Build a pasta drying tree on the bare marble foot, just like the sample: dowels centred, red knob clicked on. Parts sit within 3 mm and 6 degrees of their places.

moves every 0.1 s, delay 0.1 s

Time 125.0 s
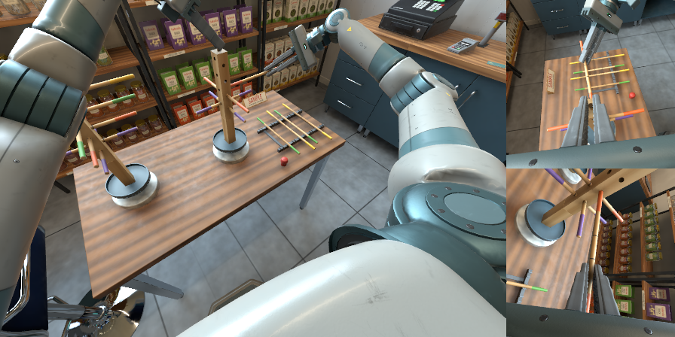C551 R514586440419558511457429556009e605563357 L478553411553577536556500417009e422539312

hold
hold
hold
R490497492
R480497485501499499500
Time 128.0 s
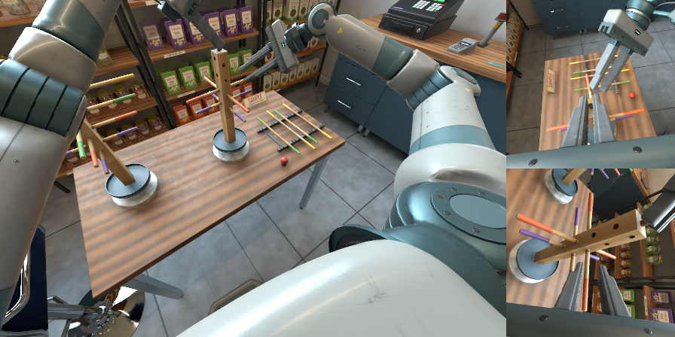C551 R495577416421559516463433565026e611559354 L478553411553577536556500417009e422539312

R523511502488520499500
R521517503488520499500
R520521504488520499500
R520524504489520499500
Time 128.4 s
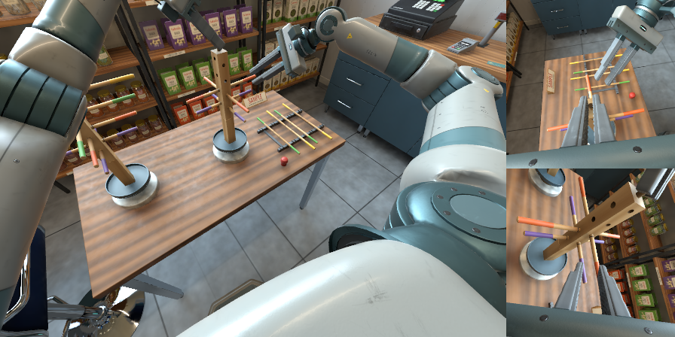C551 R502581418427563526480444580026e617557350 L478553411553577536556500417009e422539312

R519526504489520499500
R519528504489520499500
R518529504489520500500
R519530504489520500500
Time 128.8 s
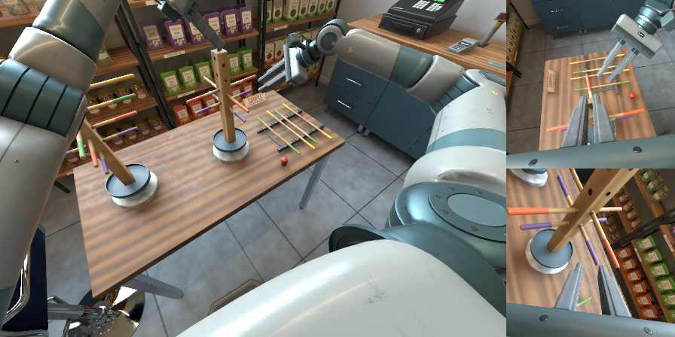C551 R509590419434568533499456590026e621557347 L478553411553577536556500417009e422539313

R519530504489520500500
R519531503489520499500
R520532503489521499500
R521531502489521500500
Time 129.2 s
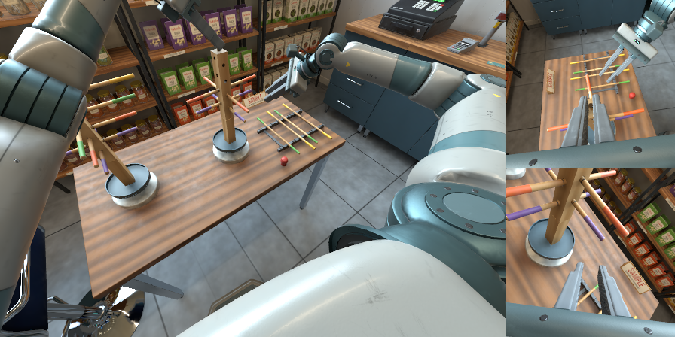C551 R516601421443572539521468592026e623558345 L478553411553577536556500417009e422539312

R523531501489521500500e503502497
R523531499489521501500e503501497
R524531497490521501500
R525532496490521501500
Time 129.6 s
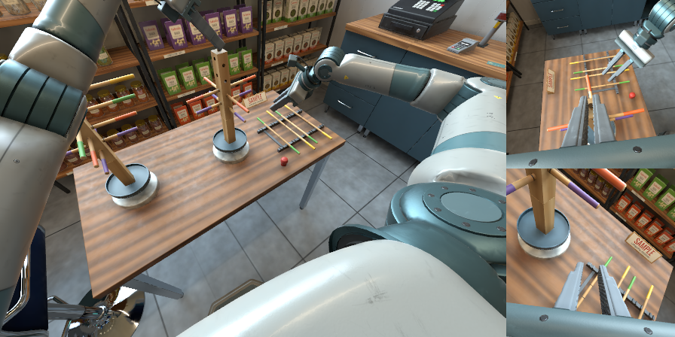C551 R524612422452577542544480587026e624559343 L478553411553577536556500417009e422539312

R527532495490521501500
R528534494490520500500
R528535493490521501500
R526537492490520501500
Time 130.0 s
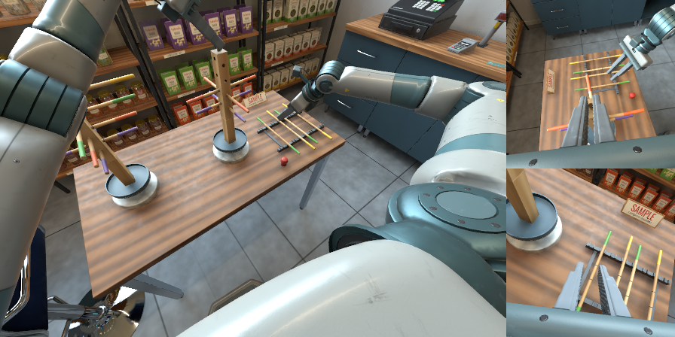C551 R533624421462582543565491576026e626560341 L478553411553577536556500417009e422539313

R520538494491519501500
R514537497493516500500
R506533501495511500500
R501526503
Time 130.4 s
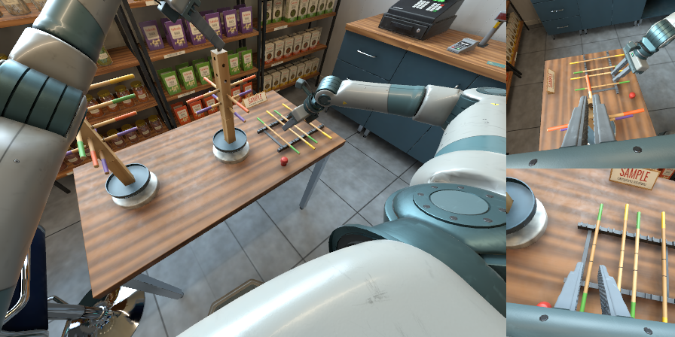C551 R539637419470586541579499561026e627563340 L478553411553577536556500417009e422539313

R498515502
hold
hold
hold
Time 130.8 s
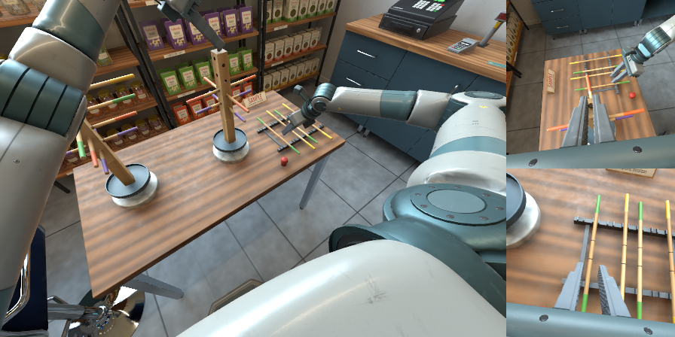C551 R539643420471587541581500558026e625565342 L478553411553577536556500417009e422539312

hold
R497510502500501500500
R495522506
R494533507
R494535507
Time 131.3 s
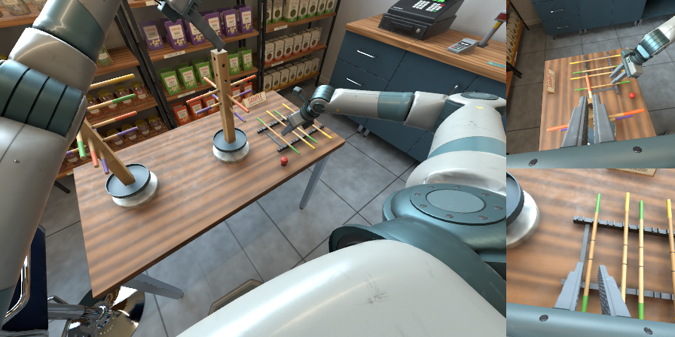C551 R539646421471587541582500558026e624567343 L478553411553577536556500417009e422539313

R496532504e487513508
R497525502
R499515500
R499506499
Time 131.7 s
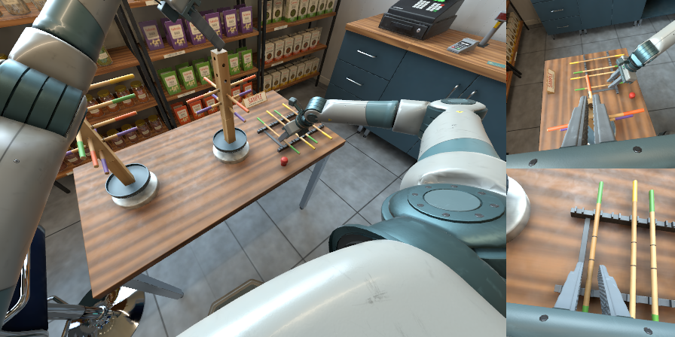C551 R537658423471587541582500558026e619572345 L478553411553577536556500417009e422539312

hold
hold
R500499499500500500474
hold
